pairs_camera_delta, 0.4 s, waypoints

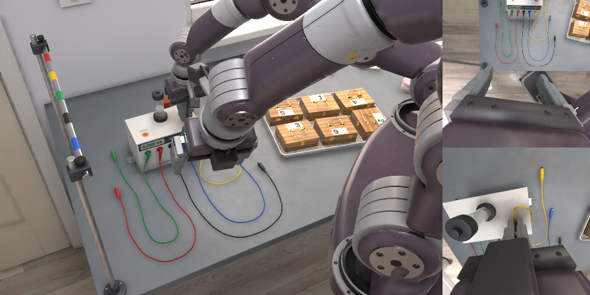R -95 -88 1130, -8 61 79, 90 -30 32, 8. L -22 20 700, -19 37 91, 96 -14 25, 94. Base. Camera 850, 1 -72 -69

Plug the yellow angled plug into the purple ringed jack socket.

R: position x=+0 y=+10 z=+9 grip=-8 | L: position x=+0 y=+0 z=+0 | base forward=+0 left=+0 turn_left=+0.0
